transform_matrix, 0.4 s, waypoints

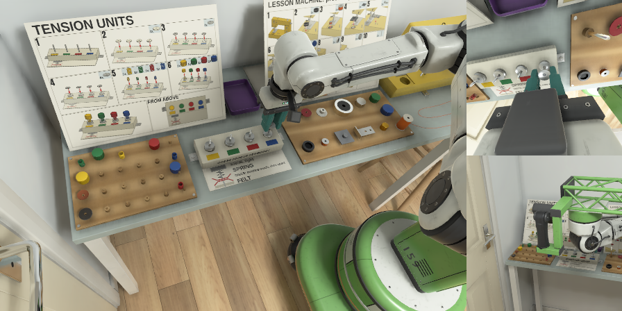R 395 -404 68, 0 0 -100, -100 -4 -1, 24. Base. Camera 722 42 704, -26 -49 -83, -95 30 12
matrix: 0.044 -0.999 0.005 0.395 -0.999 -0.044 0.003 -0.404 -0.002 -0.005 -1.000 0.068; gripper: 0.024
base: 0.000 0.000 0.000

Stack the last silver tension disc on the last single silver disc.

matrix: 0.031 -1.000 0.002 0.395 -1.000 -0.031 0.001 -0.404 -0.001 -0.002 -1.000 0.046; gripper: 0.019
